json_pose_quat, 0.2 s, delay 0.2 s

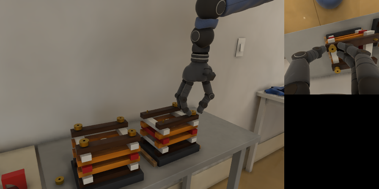R 576 -279 179, 0 1 -100, 54 84 1, 33, tips 0 -28 177, 15 27 178, -15 28 178. Base. Camera 261 379 456, 63 -72 -31, -75 -66 2
{"arm": {"position": [0.576, -0.279, 0.179], "rotation": [0.001, 0.279, 0.960, 0.004], "gripper": 0.033, "thumb": [0.000, -0.028, 0.177], "index": [0.015, 0.027, 0.178], "middle": [-0.015, 0.028, 0.178]}, "base": [0.000, 0.000, 0.000]}

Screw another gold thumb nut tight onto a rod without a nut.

{"arm": {"position": [0.577, -0.279, 0.179], "rotation": [0.002, -0.096, 0.995, 0.003], "gripper": 0.024, "thumb": [0.000, -0.023, 0.177], "index": [0.015, 0.023, 0.178], "middle": [-0.015, 0.024, 0.178]}}
